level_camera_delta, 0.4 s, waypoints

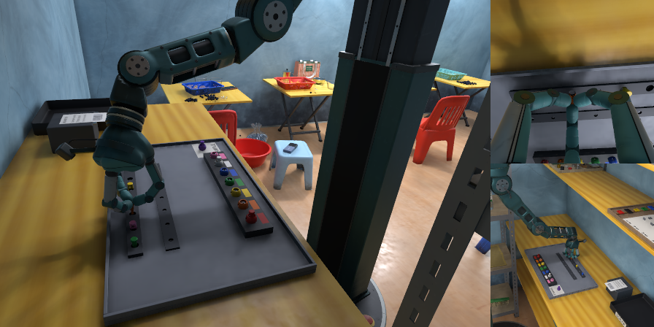R -198 359 499, 0 100 0, 25 0 97, 6, tips 0 -11 137, 10 6 137, -10 6 137. Base. Camera 394, 2 46 89, 100 -5 0

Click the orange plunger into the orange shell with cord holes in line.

R540470510500500500503t500518485i477487476m523487476 B500500500
